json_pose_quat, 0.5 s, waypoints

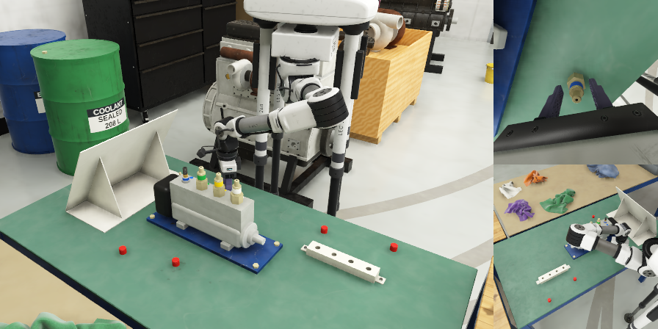R 471 -175 41, 0 0 -100, -88 -47 0, 50. Base. Camera 1612 250 809, -83 -26 -48, -30 95 1
{"arm": {"position": [0.471, -0.175, 0.041], "rotation": [0.001, 0.856, -0.516, 0.000], "gripper": 0.050}, "base": [0.000, 0.000, 0.000]}

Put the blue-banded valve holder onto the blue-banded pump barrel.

{"arm": {"position": [0.471, -0.176, 0.024], "rotation": [0.001, 0.856, -0.516, 0.001]}}
